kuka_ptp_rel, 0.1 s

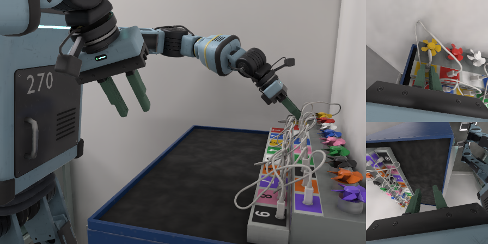R joints 111 68 -89 130 -77 67 -33, 363 -196 198, 22 45 -87, -96 -5 -27, 30. L joints 97 47 -101 77 -116 41 -138, 674 336 86, 70 -5 -71, -7 -100 1, 11. Torso joints 518. Base. Camera 575 -730 310, -22 94 -24, 97 23 0

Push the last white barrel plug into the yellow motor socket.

L: PTP_REL {A1 0.01, A2 0.02, A3 0.02, A4 0.14, A5 -0.11, A6 0.20, A7 0.32}
L: GRIP(25.0)
